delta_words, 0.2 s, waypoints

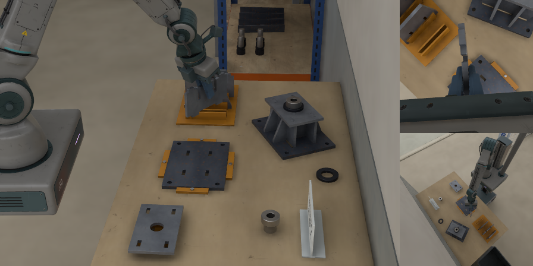R -7 773 1455, 25 94 25, 70 0 -71, 8. Base. Camera 935, -2 53 85, 100 4 0

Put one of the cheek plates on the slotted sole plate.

R left 1 up 2 near 27 ccw 10 close 8 B500500500
